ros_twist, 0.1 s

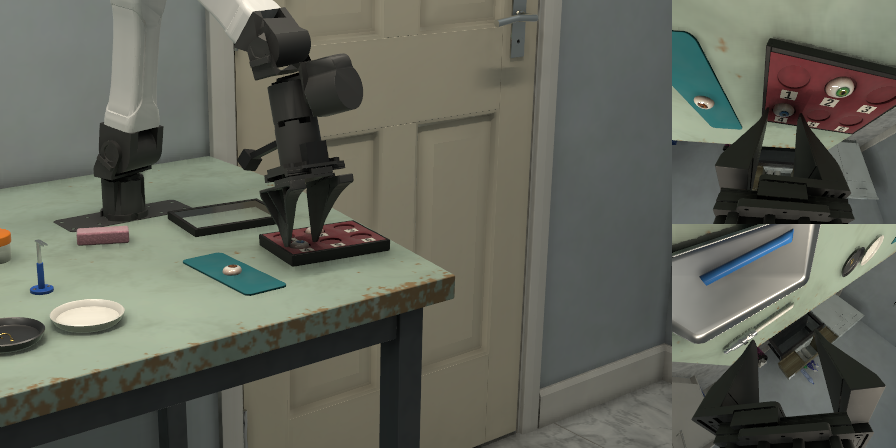R 332 -360 937, 51 52 -69, -15 84 52, 75. L 375 397 849, 33 -4 -94, 15 99 1, 38. Camera 1524 -403 1288, -77 57 -29, 60 80 0

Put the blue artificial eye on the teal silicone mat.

right_twist: {linear: {x: 0.000, y: 0.000, z: 0.000}, angular: {x: 0.00, y: 0.00, z: 0.00}}
right_gripper: {position: 0.075}
left_twist: {linear: {x: 0.000, y: 0.000, z: 0.000}, angular: {x: 0.00, y: 0.00, z: 0.00}}
left_gripper: {position: 0.032}
